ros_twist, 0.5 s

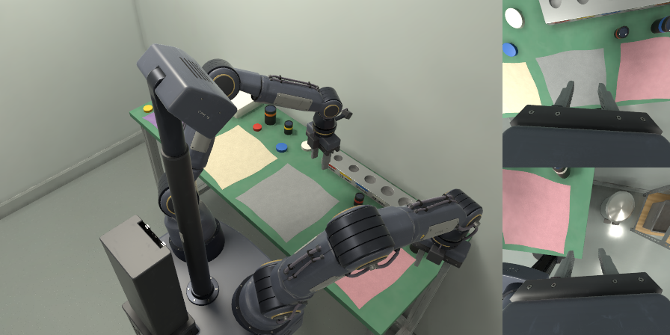R 387 -399 1050, 0 0 -100, 22 -98 0, 46. L 484 44 1034, 0 0 -100, -23 -97 0, 46. Base. Camera -311 -542 2002, 46 53 -72, 74 -67 -2

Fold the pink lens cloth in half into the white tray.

right_twist: {linear: {x: 0.005, y: 0.046, z: -0.062}, angular: {x: 0.00, y: 0.01, z: 0.57}}
right_gripper: {position: 0.046}
left_twist: {linear: {x: -0.033, y: -0.062, z: -0.054}, angular: {x: -0.01, y: -0.01, z: -0.63}}
left_gripper: {position: 0.046}
cmd_vel: {linear: {x: 0.000, y: 0.000}, angular: {z: 0.000}}
